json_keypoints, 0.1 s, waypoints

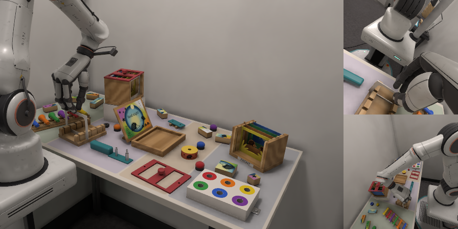R 393 123 133, 1 0 -100, -100 8 -1, 7, tips 21 53 176, 33 81 178, 9 80 178, -14 57 94, -30 55 84. Base. Camera -362 -746 581, 79 47 -39, 53 -85 5
{"arm": {"points": [391.1, 122.8, 252.6, 406.0, 121.7, 132.8, 379.4, 123.9, 132.4], "thumb": [21.2, 52.6, 176.2], "index": [33.3, 80.8, 177.8], "middle": [8.5, 80.4, 178.2], "ring": [-14.0, 57.3, 94.0], "little": [-30.0, 55.4, 84.4]}, "base": [0.0, 0.0, 0.000]}

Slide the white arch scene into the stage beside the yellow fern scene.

{"arm": {"points": [389.5, 123.3, 237.9, 405.3, 121.2, 118.2, 378.3, 123.2, 117.6], "thumb": [21.2, 52.3, 176.3], "index": [33.4, 80.4, 177.9], "ring": [-14.1, 57.4, 94.2], "little": [-29.6, 55.4, 84.4]}, "base": [0.3, 0.0, 0.000]}
